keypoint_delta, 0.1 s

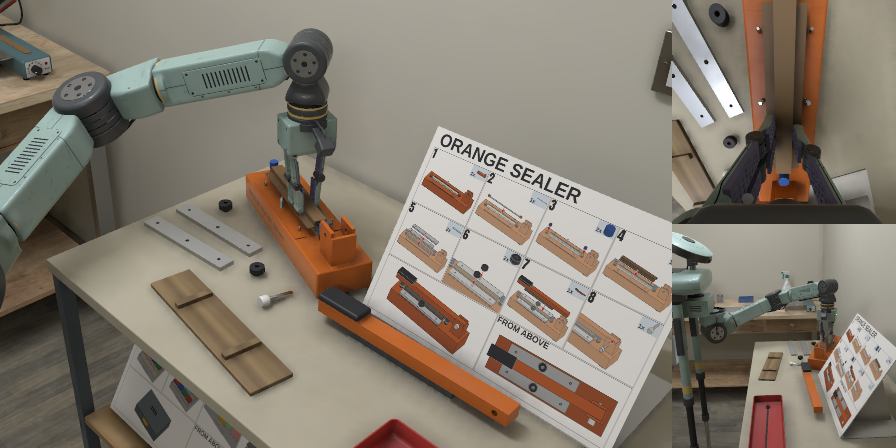R -27 696 1188, 0 100 0, 91 0 41, 21. Base. Camera 1630, 2 53 85, 100 -3 0

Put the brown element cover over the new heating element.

R500511500505499503495499498 B500500500
